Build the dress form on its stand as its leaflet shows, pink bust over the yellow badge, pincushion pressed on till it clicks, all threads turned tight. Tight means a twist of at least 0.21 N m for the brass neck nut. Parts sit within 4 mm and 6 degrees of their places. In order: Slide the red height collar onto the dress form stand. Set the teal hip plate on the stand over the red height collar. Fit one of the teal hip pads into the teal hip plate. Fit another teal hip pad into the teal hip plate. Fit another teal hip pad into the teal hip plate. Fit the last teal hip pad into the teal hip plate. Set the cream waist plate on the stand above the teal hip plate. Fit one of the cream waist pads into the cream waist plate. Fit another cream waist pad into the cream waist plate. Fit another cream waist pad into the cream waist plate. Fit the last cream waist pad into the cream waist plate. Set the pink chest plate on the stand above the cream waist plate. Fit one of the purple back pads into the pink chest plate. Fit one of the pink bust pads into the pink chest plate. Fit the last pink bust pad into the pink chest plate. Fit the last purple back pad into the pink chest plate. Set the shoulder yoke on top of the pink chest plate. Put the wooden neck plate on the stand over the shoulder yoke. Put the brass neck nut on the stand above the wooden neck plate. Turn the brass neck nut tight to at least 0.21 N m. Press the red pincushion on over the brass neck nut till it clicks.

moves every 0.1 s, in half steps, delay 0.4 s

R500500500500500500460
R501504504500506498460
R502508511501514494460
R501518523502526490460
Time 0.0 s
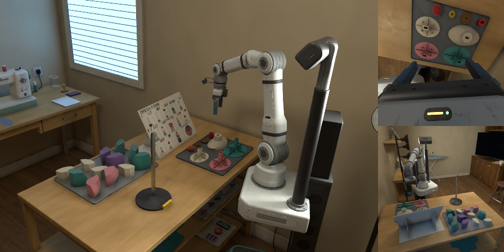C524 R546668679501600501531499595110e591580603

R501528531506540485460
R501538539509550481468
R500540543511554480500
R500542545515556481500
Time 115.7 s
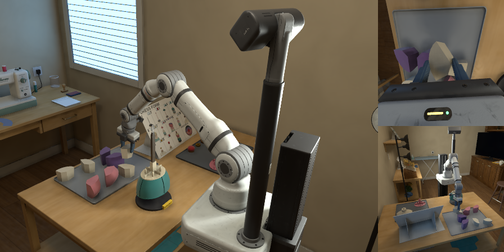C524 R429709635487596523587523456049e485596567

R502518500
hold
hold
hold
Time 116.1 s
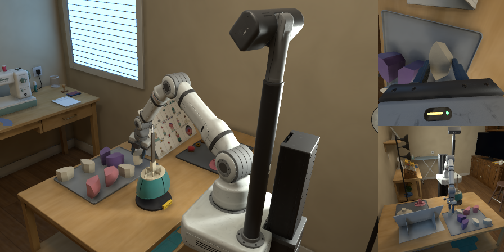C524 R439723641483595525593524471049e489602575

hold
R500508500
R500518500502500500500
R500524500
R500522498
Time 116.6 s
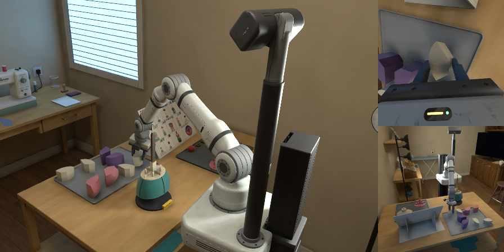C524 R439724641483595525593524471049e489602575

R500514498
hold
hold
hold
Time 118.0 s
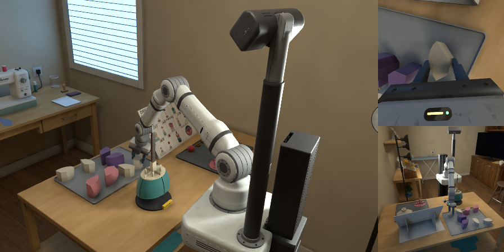C524 R439729640482595525593525472055e488605576

hold
hold
hold
hold
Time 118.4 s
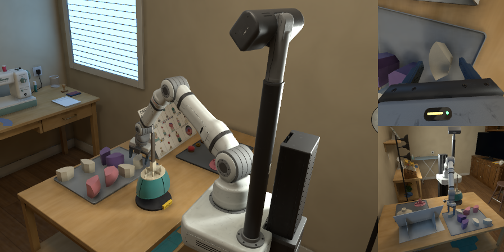C524 R439728640482595525593525472086e488605576

hold
R502496499
R503480495
R506460491
R504440482
R494432474
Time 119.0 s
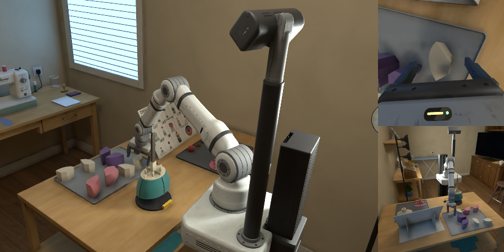C524 R439729640482595525593525472107e488605576

R464436469504492499500
R430452467509484498500
R398476471515470495500
R378496477522458495500
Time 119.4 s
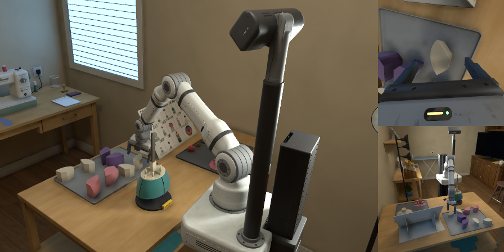C524 R440722639482595525593525472107e490599573

R370506477526452496500
R369508471528452496500
R371504463527454498500
R373504455527454498500
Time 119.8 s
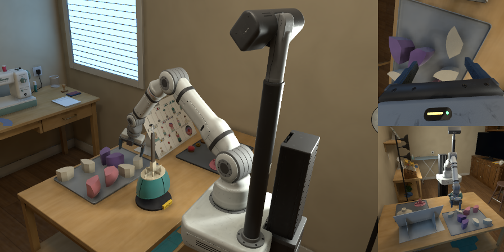C524 R428712633481594529595525483107e486594566

R374504449525456500500
R378504442525456500500
R382502435524458502500
R387502432524458502500
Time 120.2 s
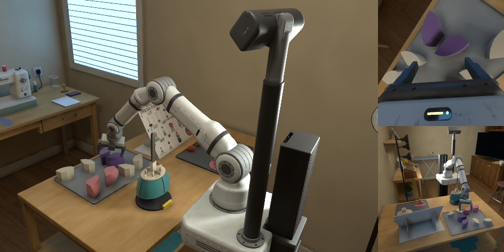C524 R401713627473588538596521520107e474603560

R396506438520464501500
R409516450518470502500
R435522472512480503500
R459524492506490501500
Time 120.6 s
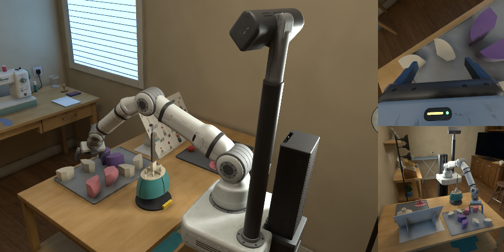C524 R373714614459581543583513554107e462614550

R483514504502496500500
hold
R500498500
hold
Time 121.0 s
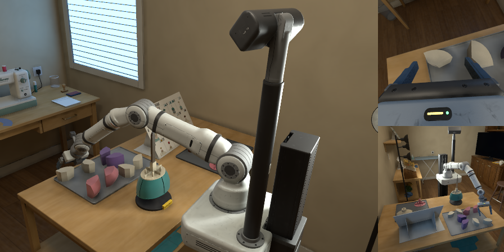C524 R358716605451576543572507569107e457622546

hold
R492512508
R484526515
R476540521
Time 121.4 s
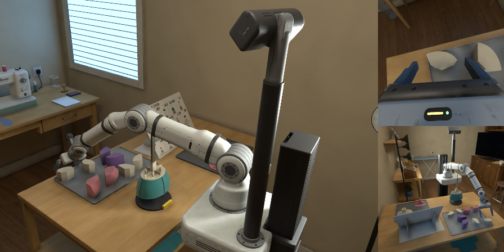C524 R355718605450575543571506571107e456626546

R474540523
R476536521
R482528516
R489516510
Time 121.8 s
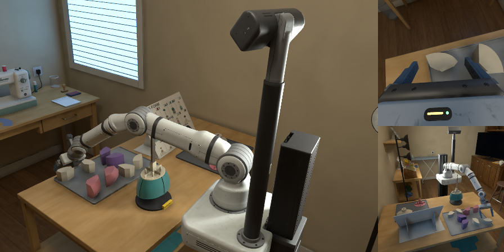C524 R354721607450575543571506571107e455630547

hold
hold
hold
hold
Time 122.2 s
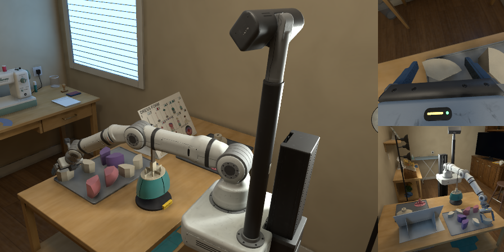C524 R349729611451576543571506570107e454648548

R500500500500500500493
hold
hold
R500500500500500500493
hold
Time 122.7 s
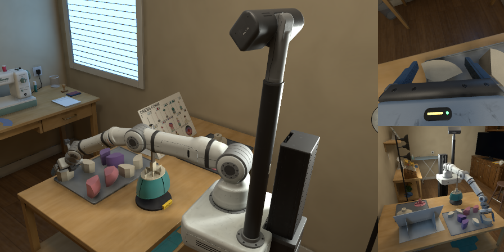C524 R348729611450575543571506571107e454648548

R500498500500500500493
hold
R502498500500500500493
hold
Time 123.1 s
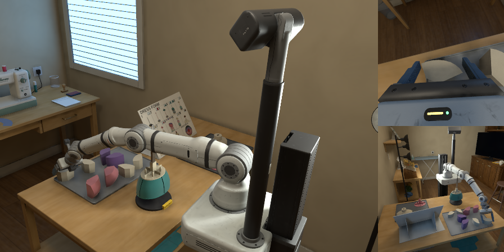C524 R348729611450575543571506571093e454649548

hold
hold
R500500498500500500493
R500500498500500500504
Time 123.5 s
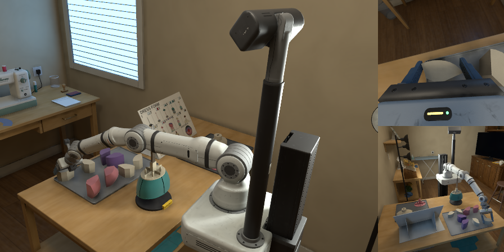C524 R348729611450575543571506571083e454648549

hold
R500500500
hold
R500488500
R500468500
R503450497501498496500
R511448490500492490500
R519454480503482480500
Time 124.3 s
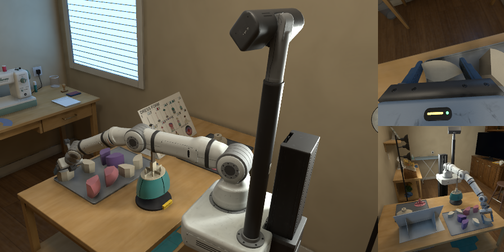C524 R349729611450576543571506571083e454648548

R528460470503472470500
R535462455501464463500
R540460446499456461500
R541458440497452462500
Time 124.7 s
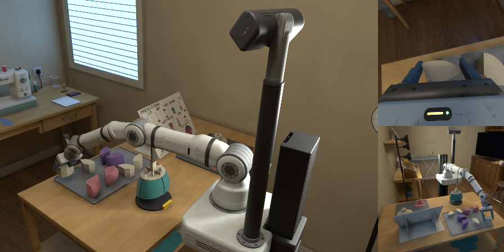C524 R350720610452577542568503573083e455637548

R542458434494450464500
R541458430489448467500
R542460426487446470500
R542466426485444476500
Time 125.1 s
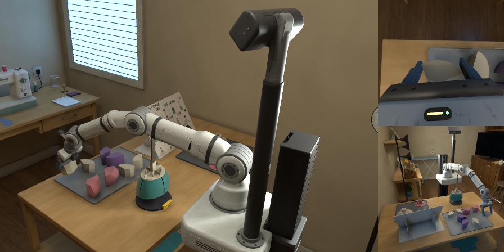C524 R356713603462586533549489586083e456627546

R542474426484442480500
R542484426481442483500
R542492426479442487500
R542502426478442491500
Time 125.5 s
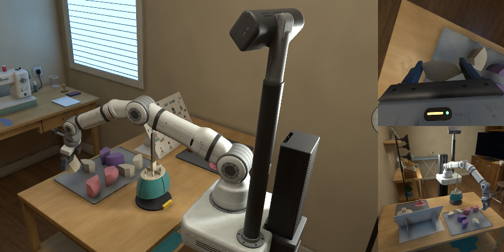C524 R364705589474595516513487598083e458615544

R542510428477442494500
R542520428476444498500
R541528430475444502500
R543534432472444506500
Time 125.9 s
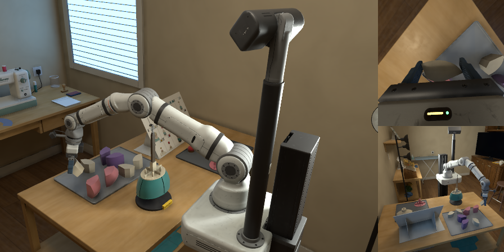C524 R373701574483598496472499596083e461607542

R543540432471446510500
R542540434470448513500
R542538434471450518500
R542532436470452522500
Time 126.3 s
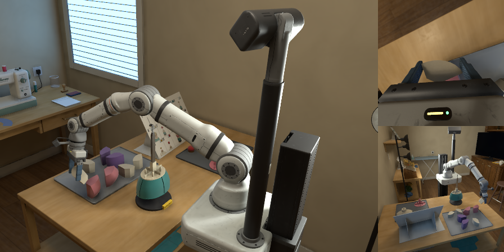C524 R381705560491596475437514577083e462605541

R540528437471454526500
R540530444474462525500
R547538451480472522500
R548542464486482515500
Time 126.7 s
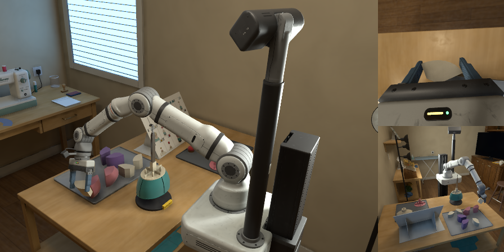C524 R390713546496588454413520545083e461607542

R541536477
R528524488
R514512495
hold
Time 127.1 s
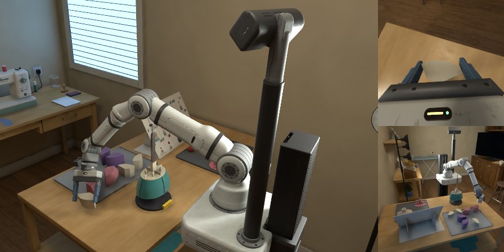C524 R398720534497578438402510517083e460609543

hold
hold
R500508500
R500518500500498500500
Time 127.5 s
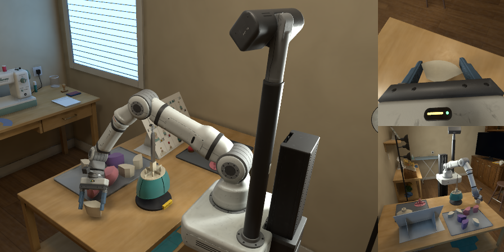C524 R404725531497576435401507513083e460610544

R500524498
R500522498
hold
R500504500
hold
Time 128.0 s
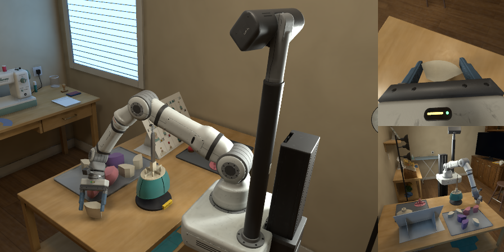C524 R404728531498576435401507512083e459613544

hold
R500500500500500500524
hold
hold
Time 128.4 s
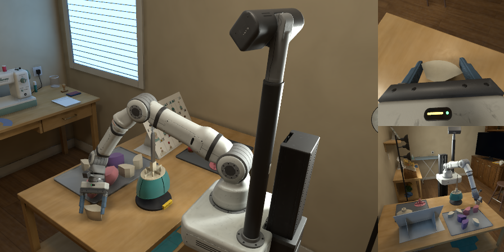C524 R404730531498576435401507512083e459614544

hold
hold
hold
hold
hold
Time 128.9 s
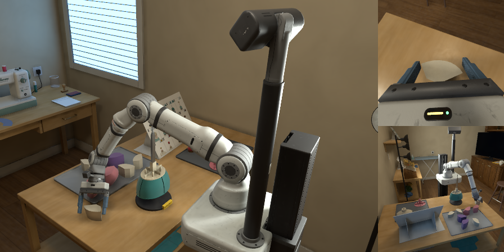C524 R404730531498576435401507512105e459614544

R500490508
R499476520
R499454531501502496500
R501434531505506489500
R499418522511512478500
R497410503518518467500
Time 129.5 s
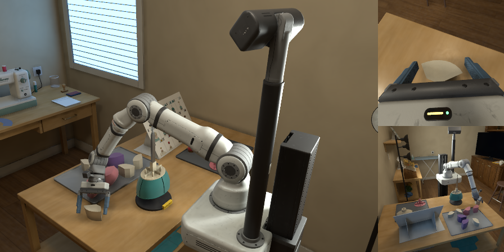C524 R404729532498576435401507512107e460613545

R496414491524526460500
R499422487530530460500
R500436492534534463500
R501452494535538465500
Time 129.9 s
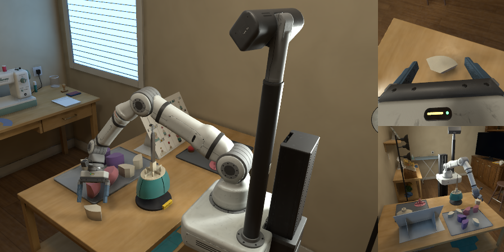C524 R404715537502579439403516519107e463603543

R503470497536540470500
R500482498539542474500
R500496498540542479500
R500510500541544483500
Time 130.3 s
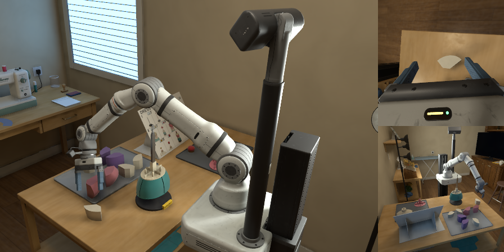C524 R404702536511588453415533541107e466595536

R498528500540546489500
R496540499541546493500
R494548499537542499500
R495552497533538502500
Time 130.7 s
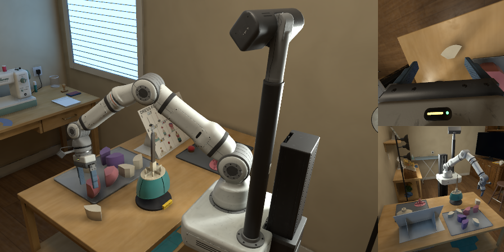C524 R404697535517595474437531571107e467590528

R499552498524528504500
R502548500514516503500
R504536501506506501500
hold
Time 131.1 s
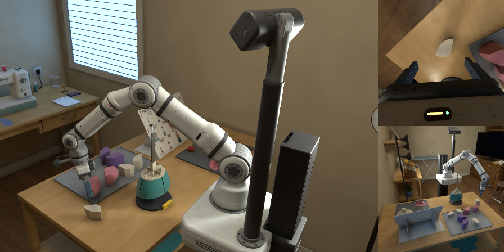C524 R403706535517598497468508594107e463592521

hold
R502498499
hold
R500502500500500500466
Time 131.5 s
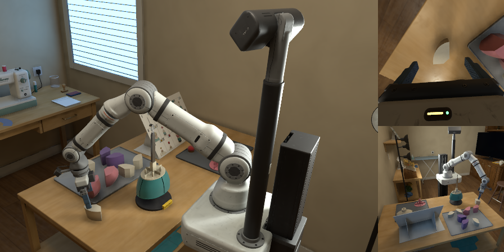C524 R403714535516599504478500598107e461594520

R502516500
R506534501
R510548502
R510552502
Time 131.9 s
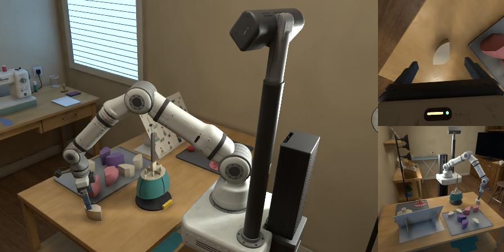C524 R403715535516599504478499598107e461595520

R510546502
R508538502
R504520501
R502508499
